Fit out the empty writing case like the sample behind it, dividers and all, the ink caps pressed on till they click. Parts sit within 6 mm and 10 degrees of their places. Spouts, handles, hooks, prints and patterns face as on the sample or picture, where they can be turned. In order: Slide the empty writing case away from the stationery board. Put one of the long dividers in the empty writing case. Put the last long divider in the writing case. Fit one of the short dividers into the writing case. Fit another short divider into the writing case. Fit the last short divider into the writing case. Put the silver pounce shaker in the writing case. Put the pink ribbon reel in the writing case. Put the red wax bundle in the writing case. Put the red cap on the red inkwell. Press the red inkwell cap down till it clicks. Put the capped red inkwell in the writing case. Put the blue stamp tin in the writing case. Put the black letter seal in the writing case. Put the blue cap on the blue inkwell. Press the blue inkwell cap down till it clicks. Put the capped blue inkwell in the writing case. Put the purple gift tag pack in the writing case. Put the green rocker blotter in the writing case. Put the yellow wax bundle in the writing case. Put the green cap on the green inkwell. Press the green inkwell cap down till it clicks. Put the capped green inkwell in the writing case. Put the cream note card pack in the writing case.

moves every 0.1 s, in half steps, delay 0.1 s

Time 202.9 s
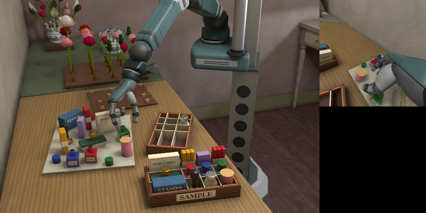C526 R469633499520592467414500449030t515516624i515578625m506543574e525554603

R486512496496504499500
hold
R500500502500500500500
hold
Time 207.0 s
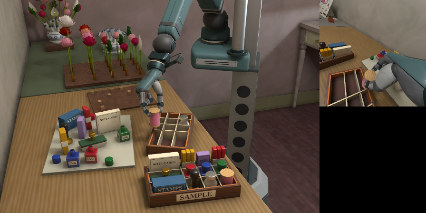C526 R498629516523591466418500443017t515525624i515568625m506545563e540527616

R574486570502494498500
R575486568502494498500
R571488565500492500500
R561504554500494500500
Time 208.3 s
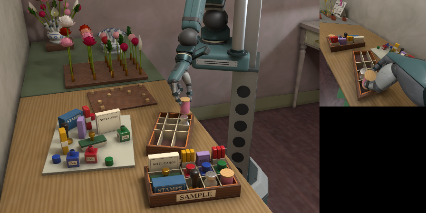C526 R521633538526591469422501437017t515525624i515568625m506545563e549517626

R504508501500496502500
R502510500
R500510500
R500510500
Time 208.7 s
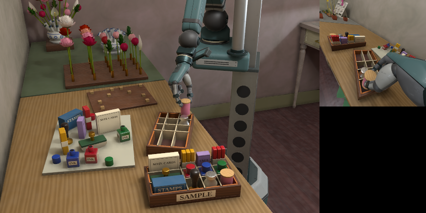C526 R522635538526592469423500436017t515525624i515568625m506545563e549518625

R500510500
R500512500
R500512500
R500510500
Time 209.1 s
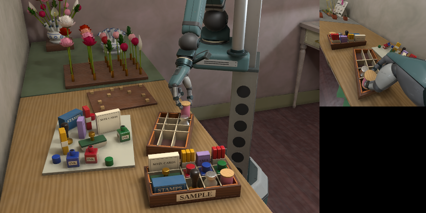C526 R522637538526592469423500436017t515525624i515568625m506545563e548519623

R500510502
R500512502
R500512500
R500510500
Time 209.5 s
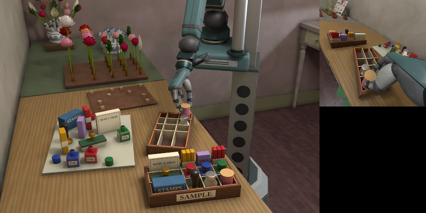C526 R522640538526592469423500436017t515525624i515568625m506545563e547520621

R500510500
R500512502
R500512500
R500512500
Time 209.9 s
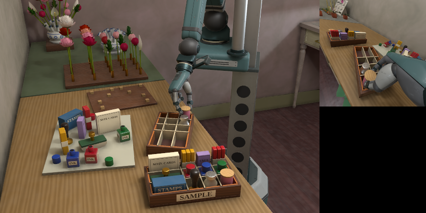C526 R522642538526592469423500436017t515525624i515568625m506545563e547522620

R500510500
R500510502
R500508502
hold
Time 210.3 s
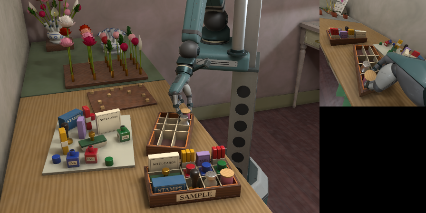C526 R522644538526592469423500436017t515525624i515568625m506545563e546523618

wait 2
R500500500t501505499i501495499
Rt500499500i500499500
Rt500498500i500502500
Rt500496500i500504500
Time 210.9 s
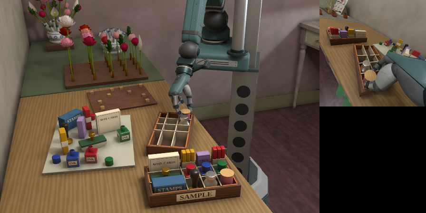C526 R522645538526592469423500436018t515523624i515569626m506545563e546523618

Rt500496500i500504500
Rt500497500i500503500
Rt500499500i500502500m500499504
Rm500499506
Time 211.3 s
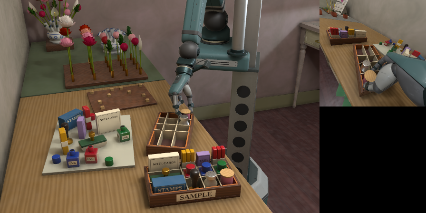C526 R522645538526592469423500436024t515520624i515573626m506545563e546523618

R500484500t500503500i500497500m500499511
R500458500500498502500t501507499i501493499m500500506
R480442501502500502500t500502500i500498500m500500505
R445444502504506503500t500505499i500495499m500500501
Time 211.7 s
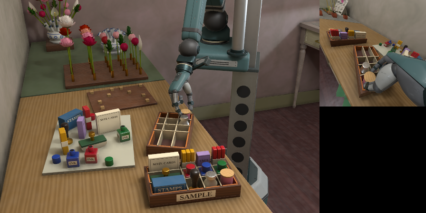C526 R522639538525592470423500436018t515524624i516569625m507543572e547519623

R415460499506510503500t500508499i500493499m500500497
R399476499505512505500t500498500i500501500m500500501
R393486502505512505500t500497501
R388490503505512505500m500500502
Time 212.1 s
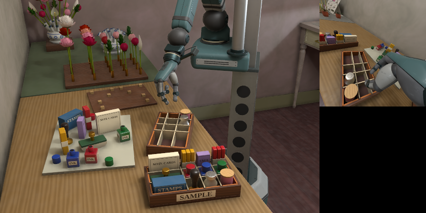C526 R503631538521593471419500442014t515527623i516567625m507543572e542520625

R386490503503512505500m500501501
R389492501503510505500
R388490503505508505500
R388490503505508505500
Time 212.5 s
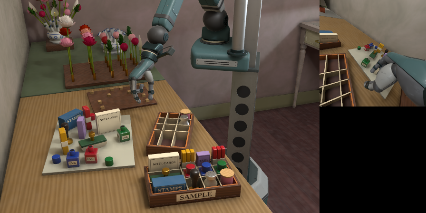C526 R480629538516595473414500448019t515523624i516570625m507544574e533525624

R388490503505508505500
R388490503506508503500
R388490503506508503500
R390490504503506505500
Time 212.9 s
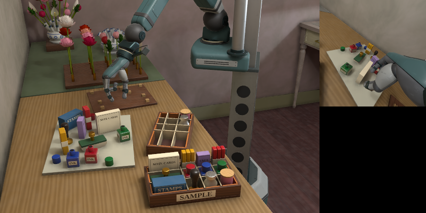C526 R456627538513596477412500453019t515523624i516570625m507544574e523532622

R396490503503504505500
R407492502504504503500
R429500503504504503500
R453510503
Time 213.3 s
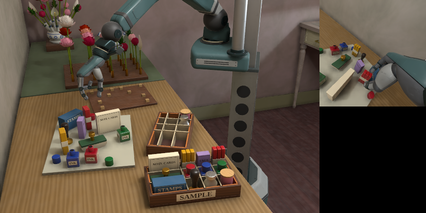C526 R435626538510597480410500456019t515523624i516570625m507544574e514543620

R475512502
hold
hold
hold
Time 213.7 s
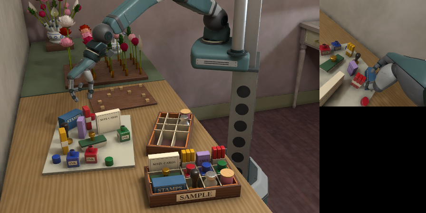C526 R430628539509598480410500457019t515523624i516570625m507544574e512546620

R506512487500498500500
R512526475500496500500
R514532476
R510530485
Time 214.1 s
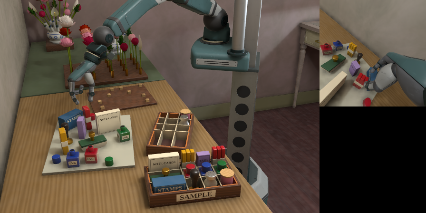C526 R432631535510598481411500455019t515523624i516570625m507544574e512549617

R505526495
R501520496500500500500
R500512498
hold
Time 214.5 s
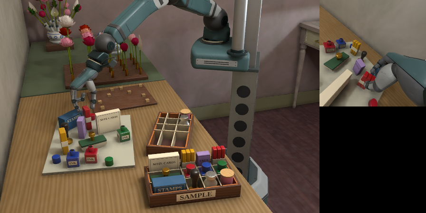C526 R433637534510598481411500455019t515523624i516570625m507544574e511551616

hold
Rt500506500i499496500
hold
Ri500496500
Rt500505500i500495500
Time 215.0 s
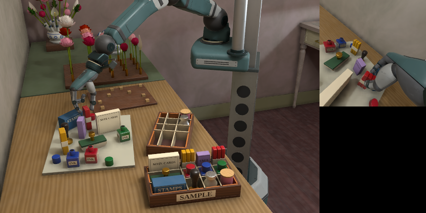C526 R433637534510598480411500455012t515528624i515567625m507544574e511551616

Rt500504500
Rt500504500i500495500
Rt500501500i500499500
Rt500504499i501496499m500500499
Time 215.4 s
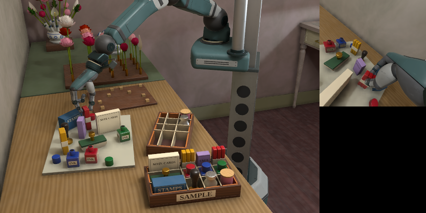C526 R433637534510598480411500455008t515531625i515564626m507544574e511551616

Rt501508497i502492497m500500497
Rt501510497i502490497
Rt501510497i501491497m500500497
Rt501510497i501491497m500500497
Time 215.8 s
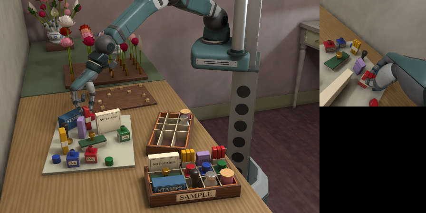C526 R433637534510598480411500455006t515532624i516562625m507544572e511551616

Rm500500497
Rm500500497
hold
R502496502m500500497
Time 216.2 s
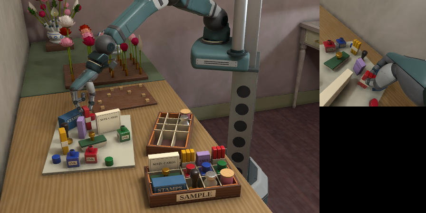C526 R433637534510598480411500455006t515532624i516563625m507544568e511551616

R515484506
R532470515500498500500m500500497
R559474525500496500500
R584484535500494500500m500501497
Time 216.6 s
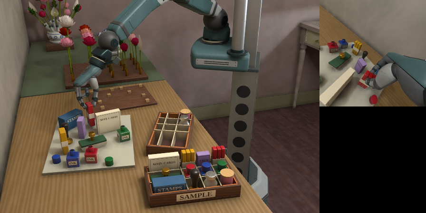C526 R440632537510598480411500454006t515533624i516563625m507544565e515542619

R597492541500494500500
R599492543500494500500
R601492543500492500500
R601494541502492498500
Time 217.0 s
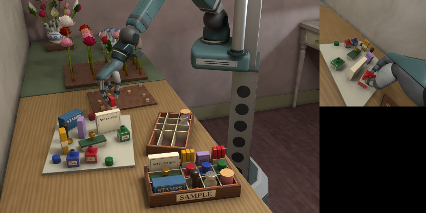C526 R460631546510597480414499449007t515533624i516563625m507545562e526527625

R601494541502492498500
R601492539502490498500
R601492541502490498500
R601494539500490498500
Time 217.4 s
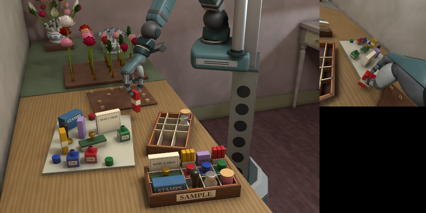C526 R482629555512598482417499444007t515533624i516563625m507545562e537517633

R604494538500488500500
R604492536500486500500
R607490528502484498500
R608492518502482498500
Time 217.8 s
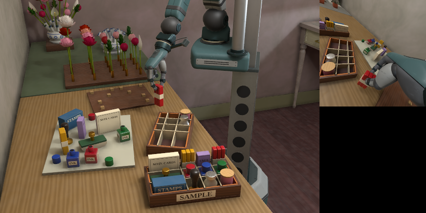C526 R504628563513598483423499436007t515533624i516563625m507545562e548510641

R610492508500478498500
R611490499500476498500
R613490491500474498500
R612490484500472498500
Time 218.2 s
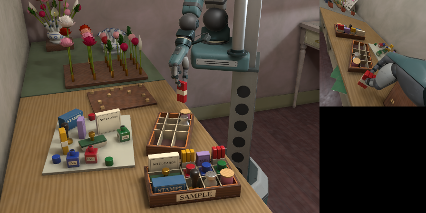C526 R526626564516598485435499424007t515533624i516563625m507545562e557507647

R612490482500472498500
R612488480500472498500
R610488482500472498500
R604490483500474498500
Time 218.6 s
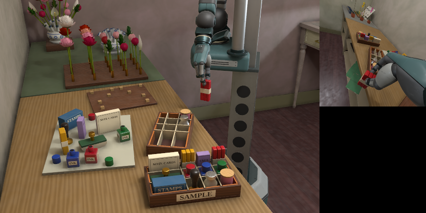C526 R548624561519598489452500412007t515533624i516563625m507545562e562506649

R587492487500478498500
R569494488500482498500
R542496492
R519498497
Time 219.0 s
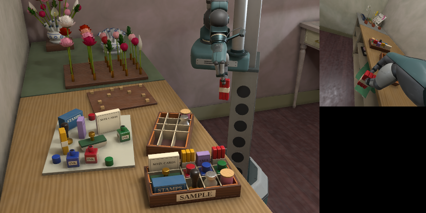C526 R562623559520598492463500407007t515533624i516563625m507545562e565506650

hold
hold
hold
hold
B500500498
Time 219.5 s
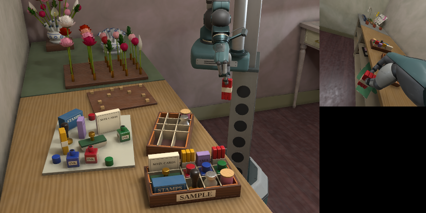C526 R563622559521598492463500407007t515533624i516563625m507545562e565506650

B500500492
B500500482
B500500471
B500500462
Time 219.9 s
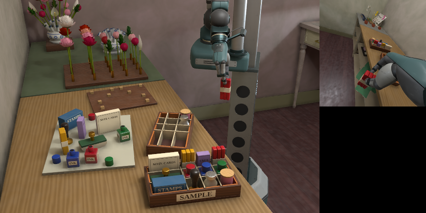C526 R559622560520598491460500409007t515533624i516563625m507545562e564506650

B500500454
Rt502510498 B500500446
R498500502 B500500439
B500500432
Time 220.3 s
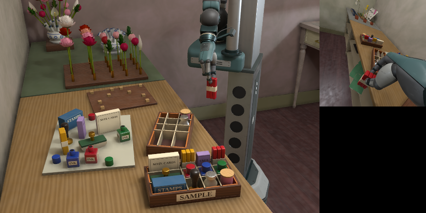C526 R544622564519598488447500415007t516532624i516563625m507545562e562506653

B500500427
B500500424
B500500421
B500500419
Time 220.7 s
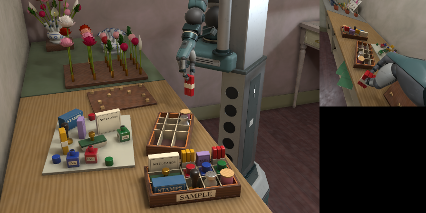C526 R523623575516598484429500429007t516533625i516563625m507545562e560506658

B500500418
B500500419
B500500420
B500500423
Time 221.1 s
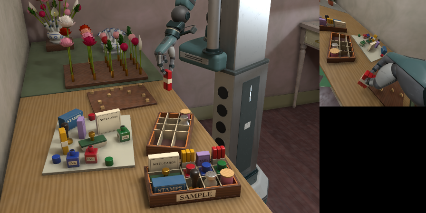C526 R503623592512598481414500449007t516533625i516563625m507545562e559506663

B500500427
B500500433
B500500438
B500500445
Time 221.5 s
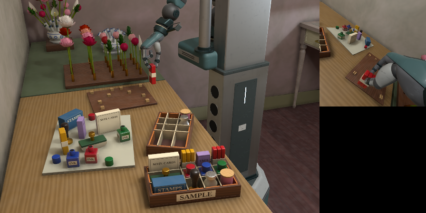C526 R489623610507598479405500468007t516533625i516563625m507545562e559506668

R500498500 B500500453
B500500462
B500500471
R500500500 B500500481
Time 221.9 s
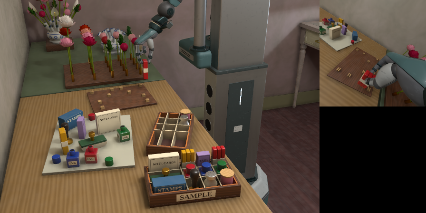C526 R483622623504598478402500481007t516533625i516563625m507545562e560506670

B500500490
R500500498
hold
hold
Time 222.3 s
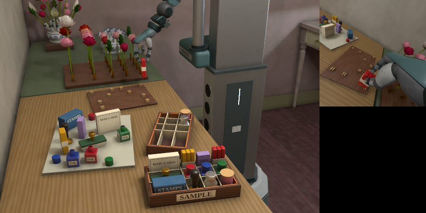C526 R482622625504598478401500483007t516533625i516563625m507545562e560506670

hold
B498500500
B492500500
B484500499
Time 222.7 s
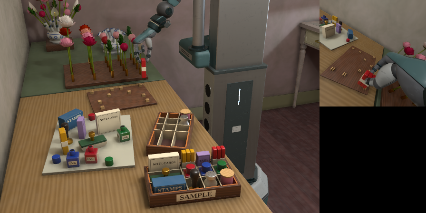C526 R482622625504597478401500483007t516533625i516563625m507545562e560506669

B475500499
B467500499
B460500500
B454500500
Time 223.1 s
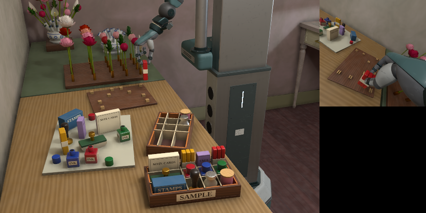C526 R485622613504597478401500484007t516533625i516563625m507545562e564506656

B448500499
B442500499
B438500499
B434500499
